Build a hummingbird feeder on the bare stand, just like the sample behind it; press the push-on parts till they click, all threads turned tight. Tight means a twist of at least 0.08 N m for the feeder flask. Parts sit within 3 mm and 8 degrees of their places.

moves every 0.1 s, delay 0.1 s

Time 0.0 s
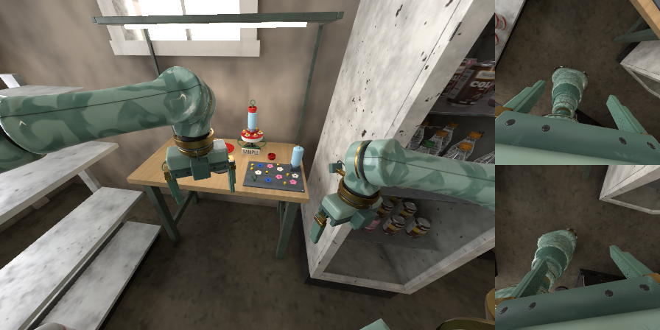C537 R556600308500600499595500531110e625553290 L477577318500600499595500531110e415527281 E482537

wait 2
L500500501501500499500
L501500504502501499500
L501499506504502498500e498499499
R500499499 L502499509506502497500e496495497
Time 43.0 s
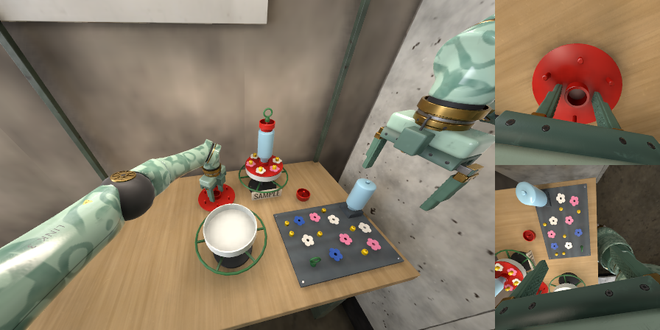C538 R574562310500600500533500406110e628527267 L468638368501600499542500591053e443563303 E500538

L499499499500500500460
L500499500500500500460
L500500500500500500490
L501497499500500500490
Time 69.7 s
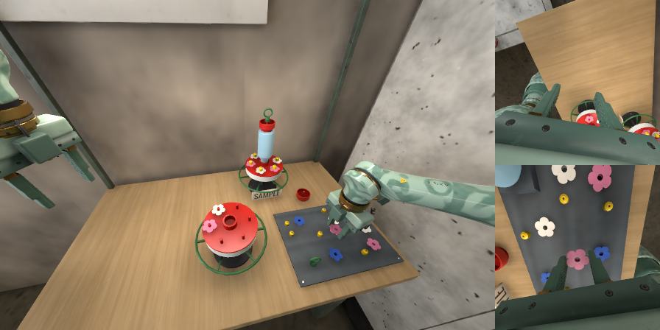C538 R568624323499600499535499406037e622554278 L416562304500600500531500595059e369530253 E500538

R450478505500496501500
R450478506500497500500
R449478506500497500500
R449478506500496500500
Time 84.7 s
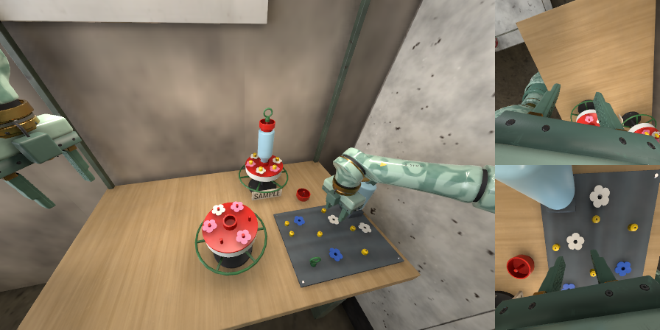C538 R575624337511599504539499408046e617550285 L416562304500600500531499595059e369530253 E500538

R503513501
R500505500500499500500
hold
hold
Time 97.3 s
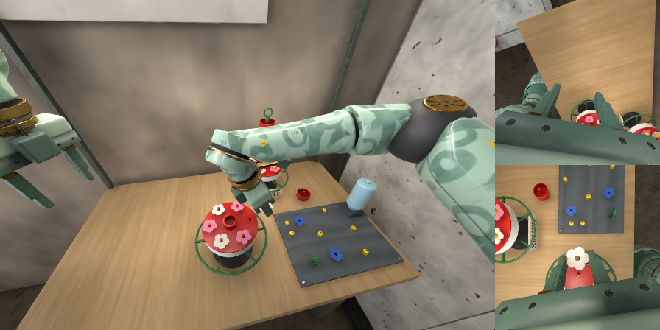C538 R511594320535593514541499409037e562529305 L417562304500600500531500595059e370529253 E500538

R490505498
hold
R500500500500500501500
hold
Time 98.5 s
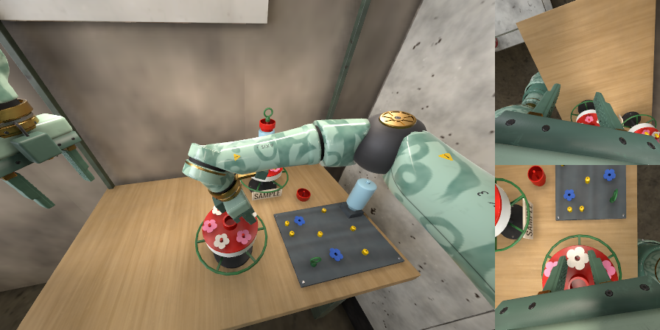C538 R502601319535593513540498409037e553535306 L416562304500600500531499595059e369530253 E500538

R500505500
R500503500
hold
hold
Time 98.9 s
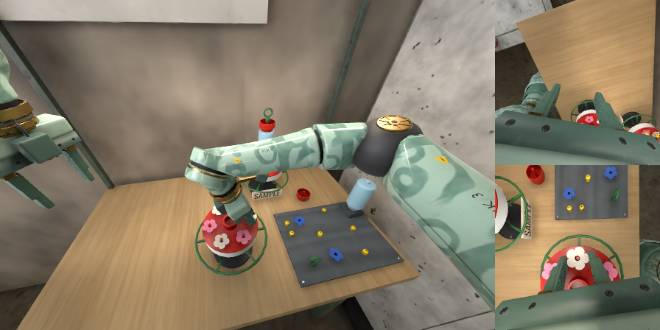C538 R503603319535593513540498409037e554537306 L416562304500600500531500595059e369530253 E500538

hold
R500505500
R500510500
R500508500
R500503500500500500510
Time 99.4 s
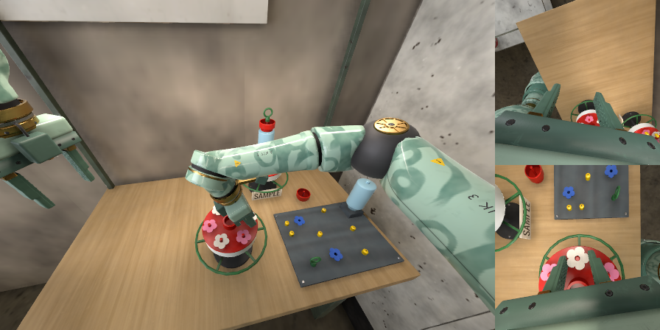C538 R503605319535593513540498408037e553538306 L416562304500600500531499595059e369530254 E500538

R500501500500500500509
hold
hold
R501498500
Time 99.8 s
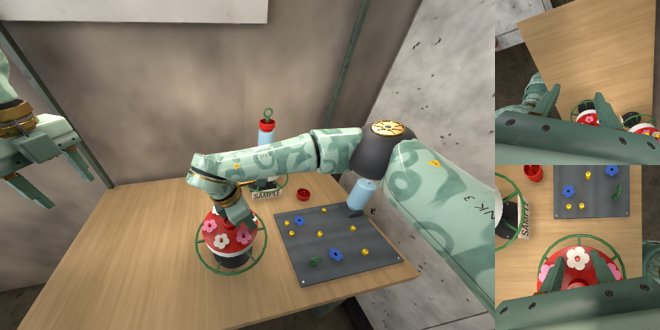C538 R503606319535593513540498409046e553539306 L416562304500600500531500595059e369530253 E500538

R505491502
R511485505500501502500
R523497510498502506500
R534514515496502509479
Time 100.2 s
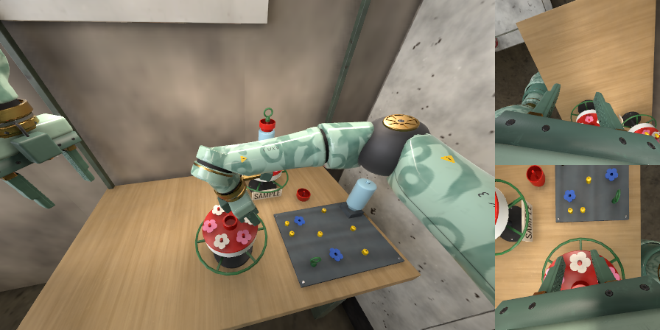C538 R506603321533593513540499408046e556536306 L417562304500600500531499595059e370530253 E500538

R540525517496502512500 L501500500
R540528518496503513500e555530493
R539529518495503512500e551531488
R538529517495503512500
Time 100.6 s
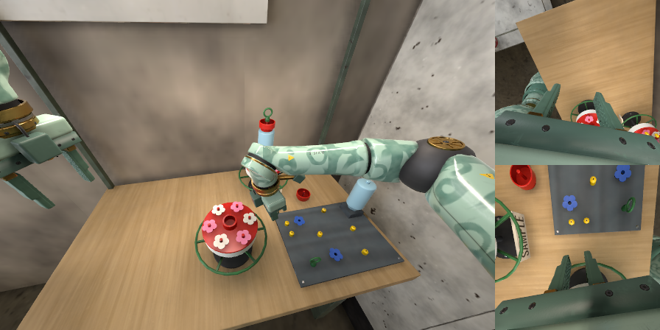C538 R522613328517598506536499407025e578545305 L416562304500600500531499595059e369530253 E500538

R534528515496503512500
R528528512497503510500
R518526508498502507500
R509523504499501504500
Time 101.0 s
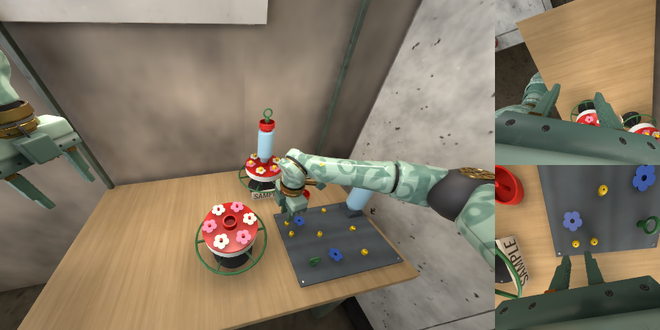C538 R535626335502600499532499405025e594556299 L416563304500600500531499595059e369530253 E500538

R502513501
R500504499500500501500
hold
hold
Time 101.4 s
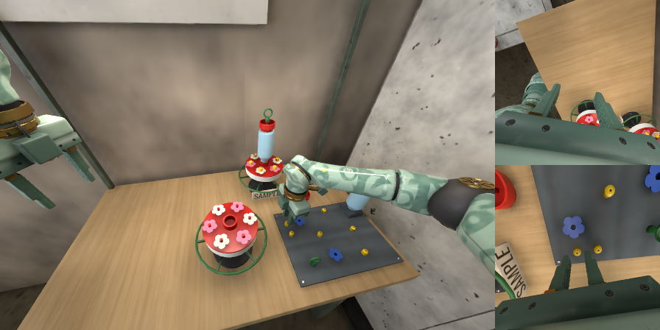C538 R536631335499600498532499405025e596561298 L416563304500600500531499595059e369530253 E500538

R500508500
R501516500
R501518500
R500514500
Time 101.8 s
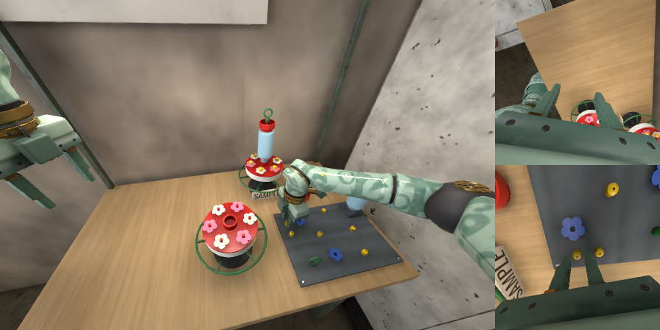C538 R536635335499600498532499405025e595563298 L416563304500600500531500595059e369530253 E500538

R500508500
R500503500
hold
R500499499500500500475
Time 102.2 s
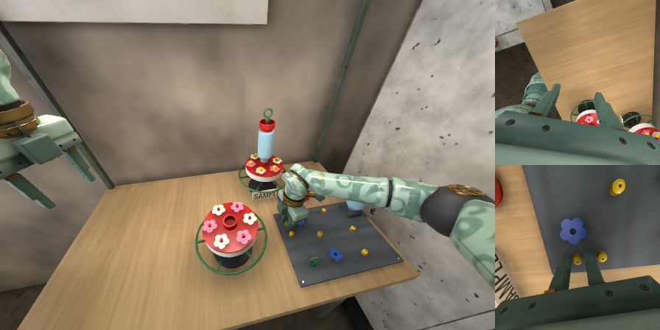C538 R536638335499600498532499405025e595565297 L416563304500600500531499595059e369530253 E500538

hold
hold
hold
R500498500
R498487499
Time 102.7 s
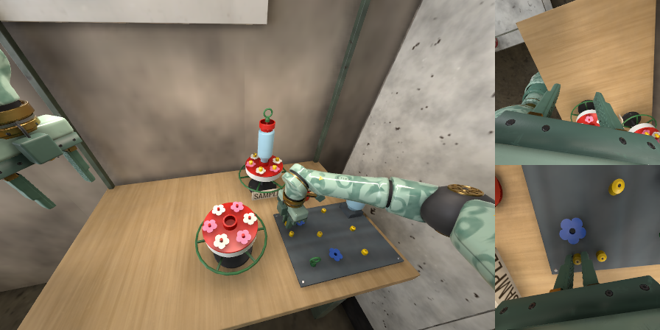C538 R536638335499600498532499405014e595565297 L416563304500600500531500595059e369530253 E500538

R495475498
R487466495
R478461492
R471459489
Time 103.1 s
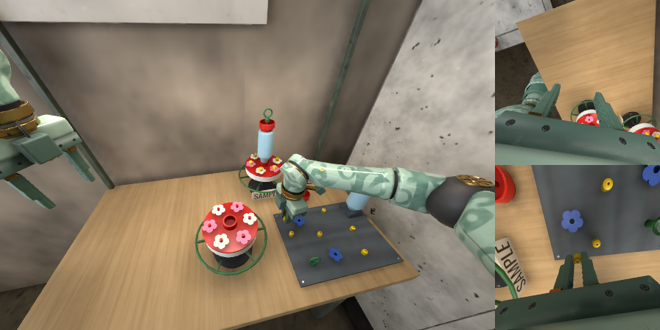C538 R532627334498600499532499405014e595560298 L416563304500600500531500595059e369530253 E500538

R469459488
R468460487
R466460487
R464462487e473484509
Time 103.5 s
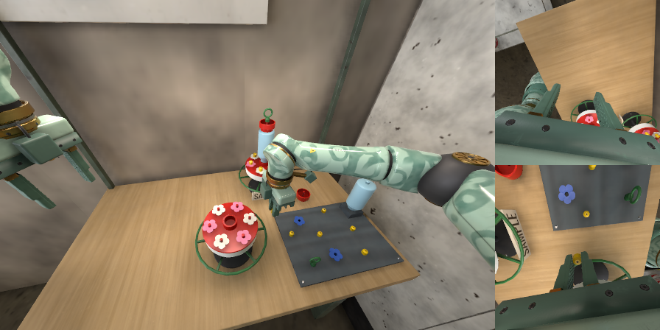C538 R519610329499600499532499405014e588551303 L416563304500600500531500595059e369530253 E500538

R462466486
R458473485
R454479483
R452487482
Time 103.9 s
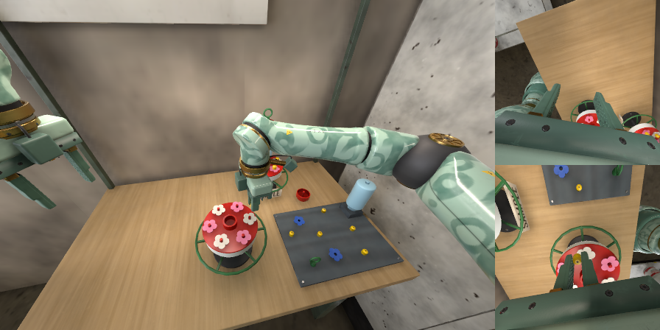C538 R502597323499600498532498405014e575544306 L416563304500600500531500595059e369530253 E500538

R452494482
R456499484501500501500
R462502486
R473507490
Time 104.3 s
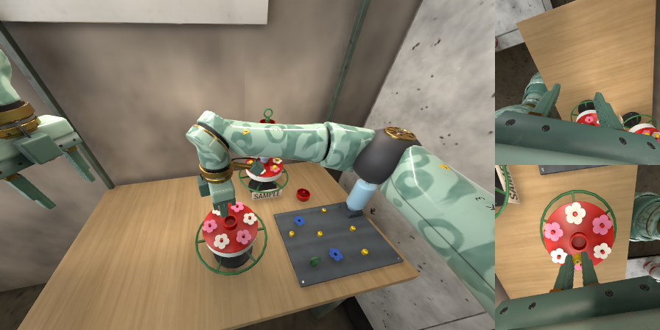C538 R483595316499600498532499405014e557542307 L416563304500600500531500595059e369530253 E500538

R483511494
R492509497
hold
hold
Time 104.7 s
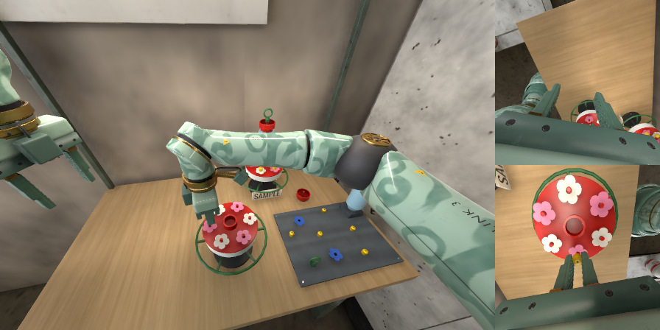C538 R477598313499600498532499405014e549544306 L416563304500600500531500595059e369530253 E500538

hold
R497503499
R494507498
R495508498
R498507499
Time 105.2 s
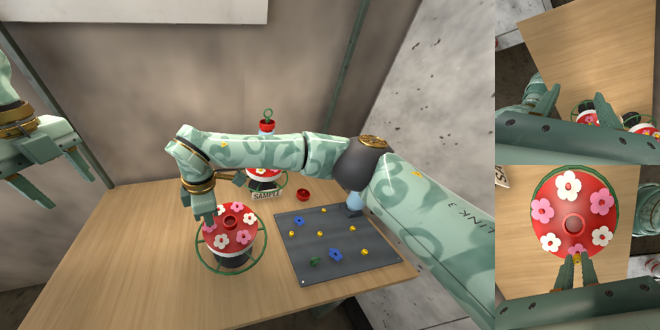C538 R475600313499600498532499405014e548545306 L416563304500600500531500595059e369530253 E500538

R501507499e500509500
R502507500
R501506500
R500505500
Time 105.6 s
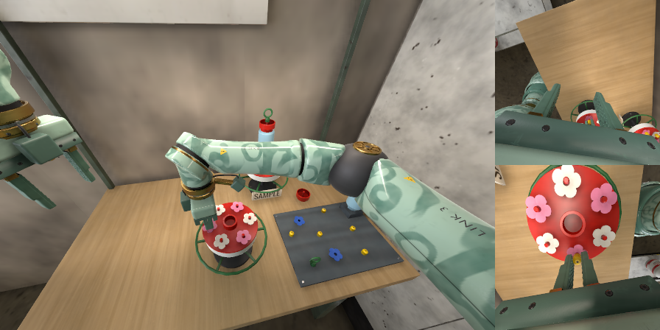C538 R475603313499600498532499405014e547548306 L416563304500600500531499595059e369530253 E500538

R500504500
hold
hold
R500503500
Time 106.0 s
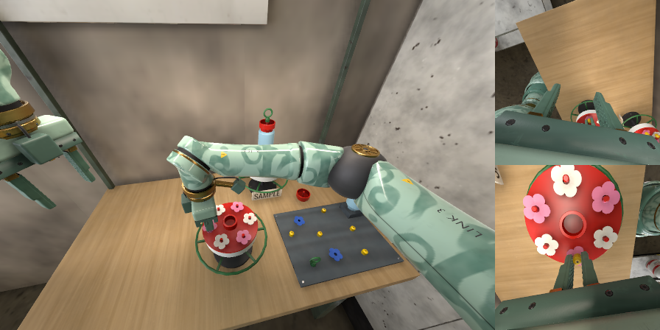C538 R475604313499600498532499405014e547549305 L416563304500600500531500595059e369530253 E500538

R500507500
R500509501
R500511501
hold
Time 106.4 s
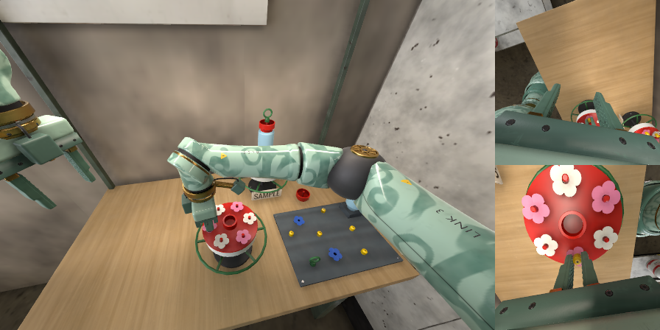C538 R475605313498600498532499405014e547549306 L416563305500600501531499595059e369530254 E500538

hold
R500506501
R500503501
R500500500
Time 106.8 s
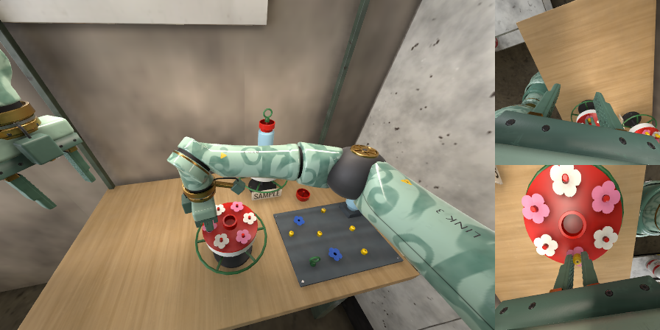C538 R475605313499600498532499405014e547549306 L416563304500600500531499595059e369530254 E500538

R500498500
hold
hold
R500498500500500500510
R500498500500500500509
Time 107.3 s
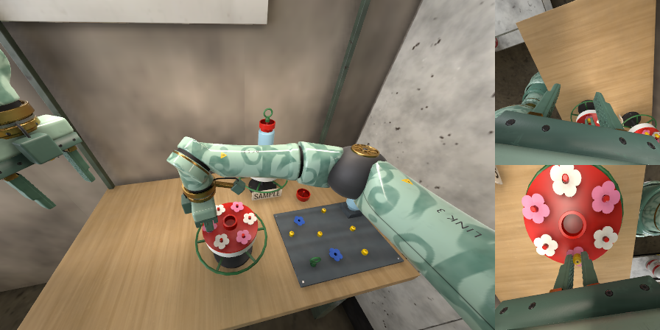C538 R475605313499600498532499405014e547549305 L416563304500600500531499595059e369530253 E500538

hold
hold
R501499499
R504489500
R509479501
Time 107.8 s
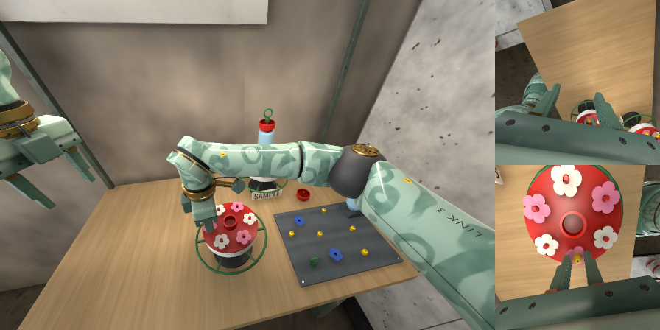C538 R475604313499600498532499405023e547549305 L416563304500600500531499595059e369530253 E500538

R524477504500501500500
R538482507500502500500
R548488509500503500500
R551493509500503500500e547499500
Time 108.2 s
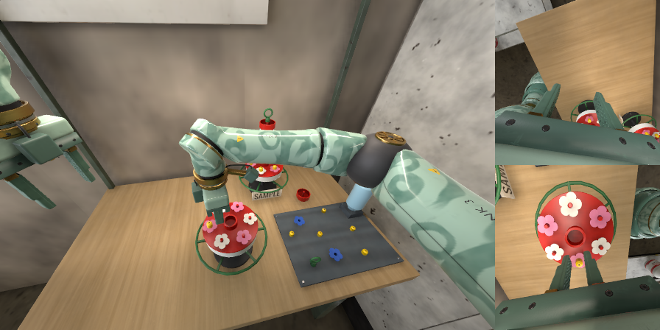C538 R485596315498600499530499405023e557543307 L416563304500600500531499595059e370530253 E500538

R552501509499503499500
R551510509499502499500
R549519509499502499500
R546527508500502499500
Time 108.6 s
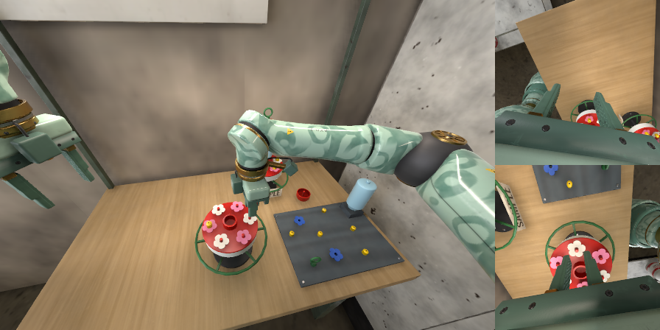C538 R506596319498600499527499404023e577543305 L416562304500600500531499595059e369530253 E500538

R542532508500503499500
R539536507500503500500
R537537506500503500500
R535536506
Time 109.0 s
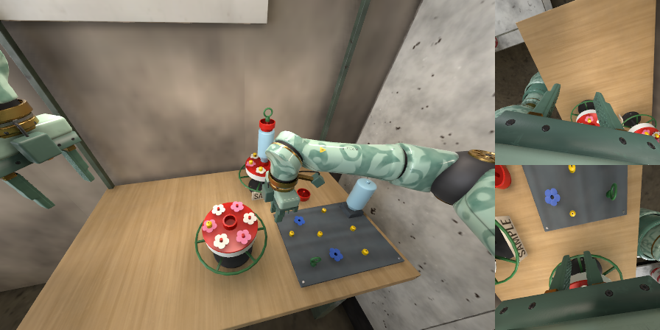C538 R524609322499600499523499403023e593550301 L416562304500600500531499595059e369530253 E500538

R531535505500502499500e520520486
R525532505500502500500
R516528503
R508523501500501500500
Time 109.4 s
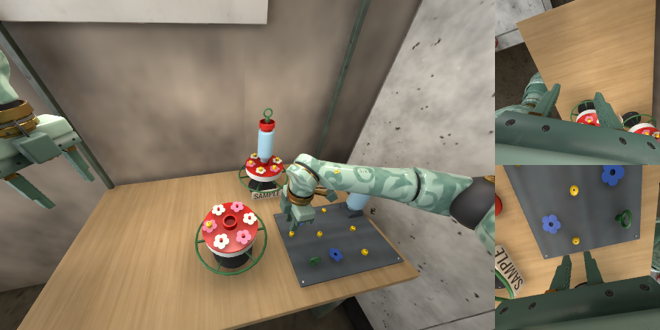C538 R536624325499600498520499402023e601559295 L416563304500600500531499595059e369530253 E500538

R503513500
hold
R500500499
hold
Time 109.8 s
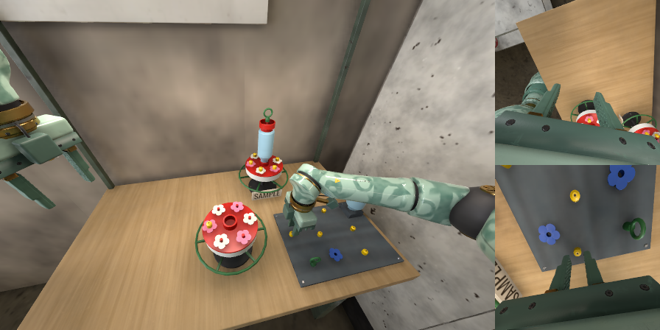C538 R539631325499600498519499402023e602562294 L416563304500600500531500595059e369530253 E500538

hold
hold
R500508500
R500515500
R500518500
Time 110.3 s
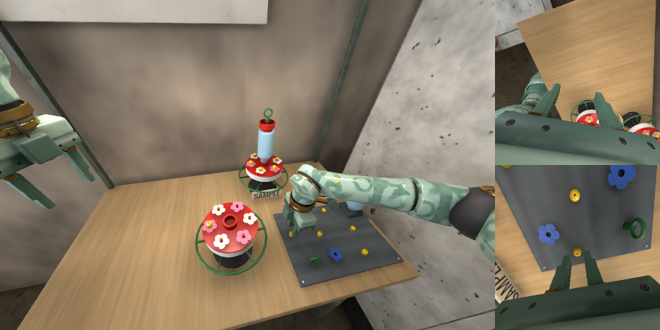C538 R539632325499600498519499402023e602562294 L416563304500600500531499595059e369530253 E500538

R500515500
R499508499
hold
R500499500
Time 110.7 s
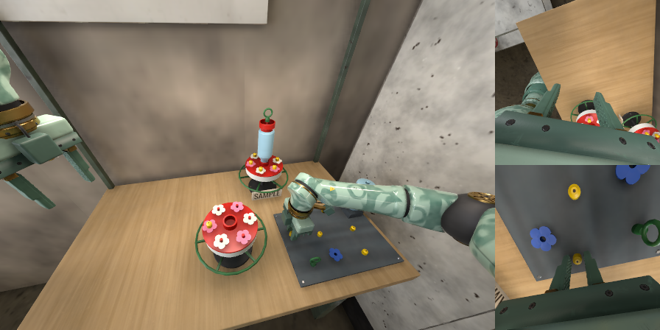C538 R538638325499600498519498402023e601566294 L416563304500600500531500595059e369530253 E500538

R501500500500500500477
hold
hold
hold
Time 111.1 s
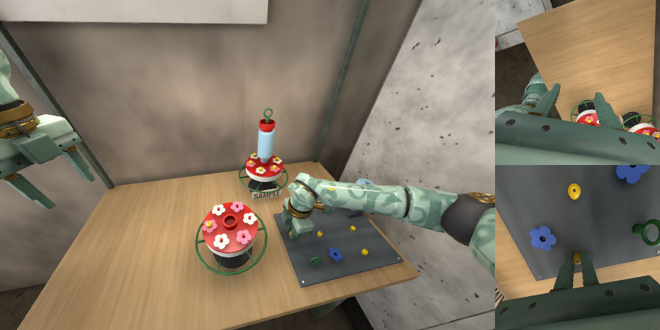C538 R539638325498600498519499402014e601566294 L416563304500600500531499595059e369530253 E500538

R500497500
R498486500
R494473500
R484462499
R475457499
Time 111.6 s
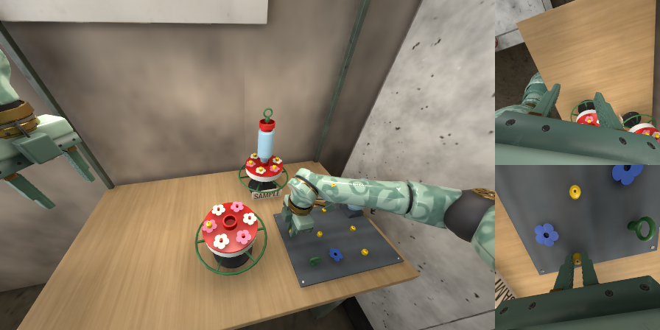C538 R537632326498600498519499402014e601563294 L416563304500600500531500595059e369530253 E500538

R469455500
R465455501500500500500
R464455501
R463457500
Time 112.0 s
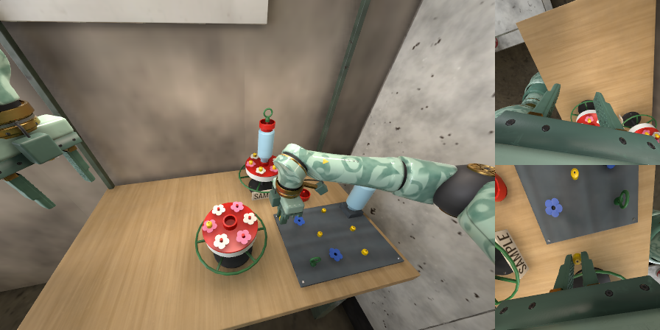C538 R525614326499600498519499402014e593553300 L416563304500600500531500595059e369530253 E500538

R458461500
R454468500e457485511
R449478501
R447487501
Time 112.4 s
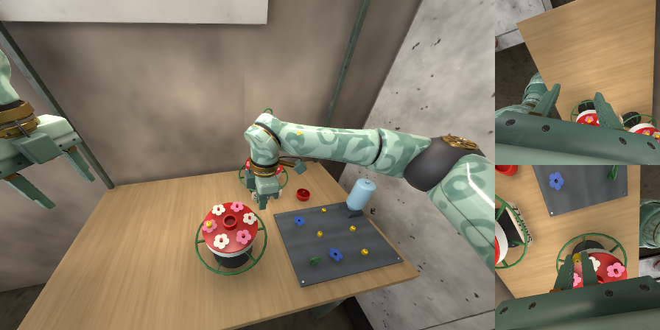C538 R508598326499600498519498402014e577544306 L416563304500600500531500595059e369530253 E500538

R449495501
R455501500
R467507500
R479511501
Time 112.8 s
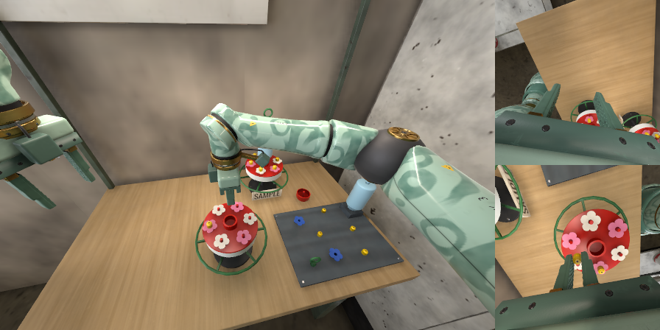C538 R487595326499600497519498402014e556542307 L416563304500600500531500595059e370530253 E500538

R491509501
R498504500
hold
hold
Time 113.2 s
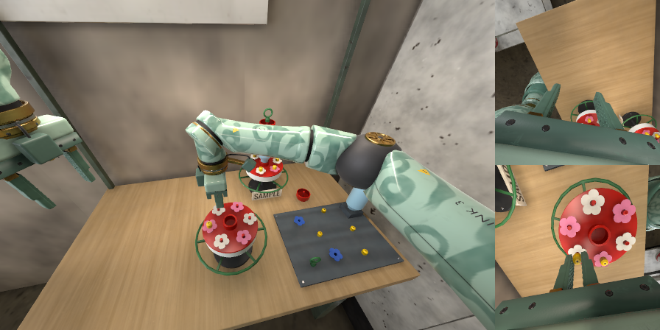C538 R481598326499600498519498402014e551544306 L416563304500600500531500595059e369530253 E500538

R497504499
R493508499501500500500
R494509499
R497508499
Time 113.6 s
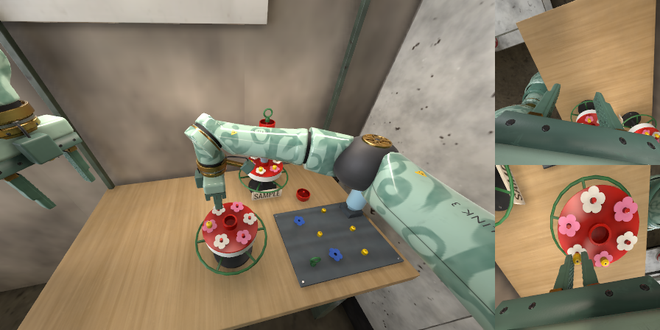C538 R480600326499600498519499402014e549545306 L416563304500600500531500595059e369530253 E500538

R500507499
R502506500
R502505500
R500505500
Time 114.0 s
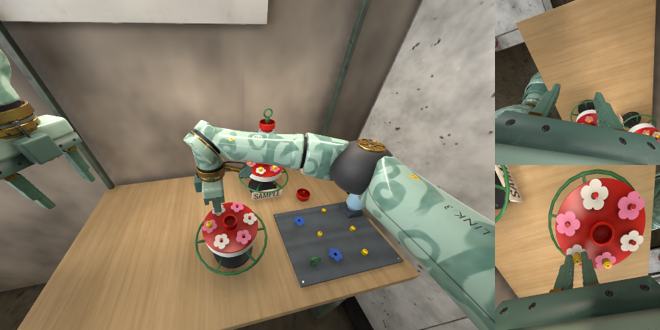C538 R479603326499600499519499402014e549547306 L416563304500600500531500595059e369530253 E500538

hold
hold
hold
R500504500
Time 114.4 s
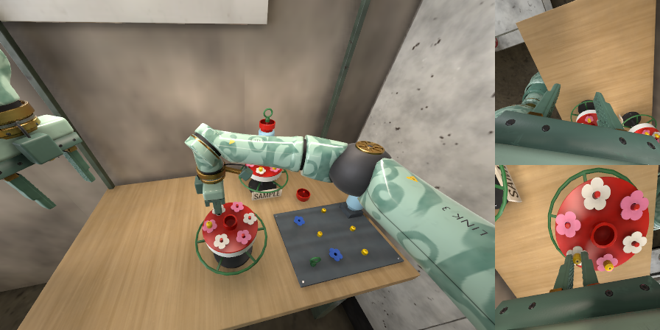C538 R479604326499600499519499402014e549548306 L416563304500600500531500595059e369530253 E500538

R500507501
R500509501
R500511501499500500500
R500511502
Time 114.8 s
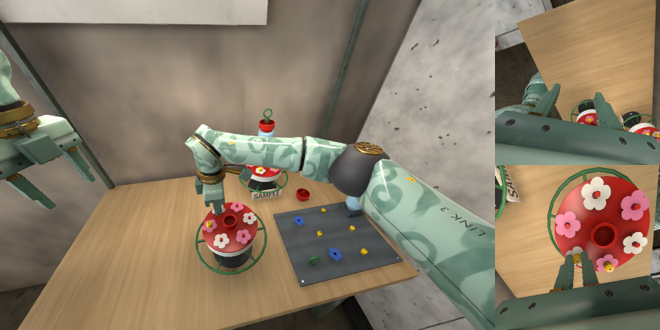C538 R479605327498600499519499402014e548548306 L416563304500600501531499595059e369530254 E500538

hold
R500507501
R500503501
R500500500501500500500e500504501
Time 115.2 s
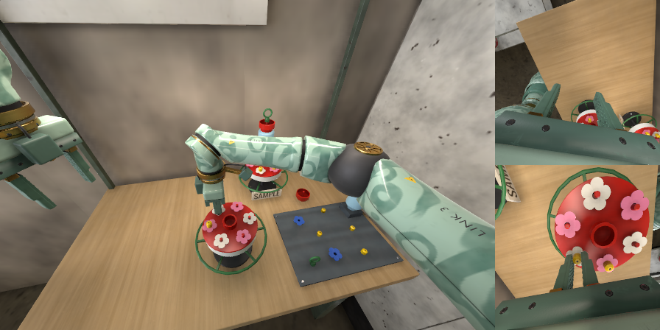C538 R479605326499600498519498402014e548548306 L416563304500600501531499595059e369530254 E500538

R500498500501500500500
hold
hold
hold
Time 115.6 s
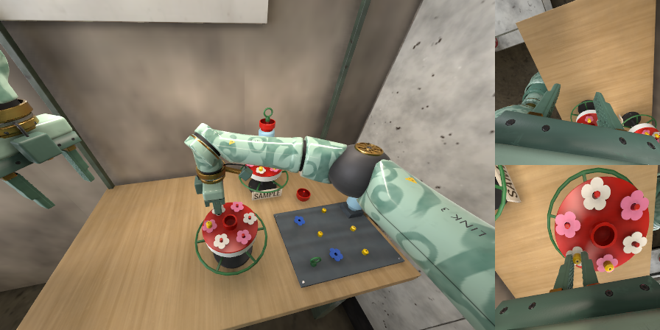C538 R479604326499600498519499402014e549548306 L416562304500600500531499595059e369530253 E500538

hold
R500499500500500500510
R500497500500500500509
R503487500
R509477499
